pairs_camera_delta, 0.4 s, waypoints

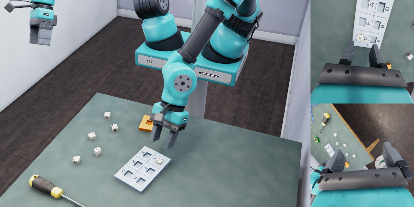R -387 -209 1150, -12 98 13, -55 -17 82, 94. L 22 107 1009, -25 92 29, -82 -36 45, 40. Camera 778, 0 -80 -61

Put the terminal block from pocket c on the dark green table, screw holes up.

R: position x=+0 y=+0 z=+0 | L: position x=-8 y=+22 z=+6 rotation rx=-0.4 ry=+0.4 rz=-0.4
